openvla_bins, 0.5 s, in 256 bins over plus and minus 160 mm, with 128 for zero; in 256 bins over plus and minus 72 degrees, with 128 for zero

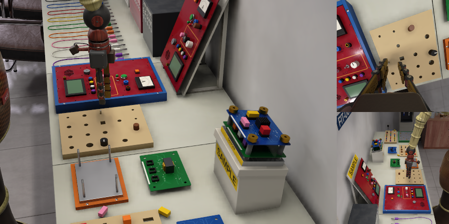R -218 -55 1605, -1 84 54, -3 54 -84, 31. Base. Camera 1744, 1 -84 -54

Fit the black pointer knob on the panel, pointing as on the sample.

138 179 50 129 128 128 60 128 128 128
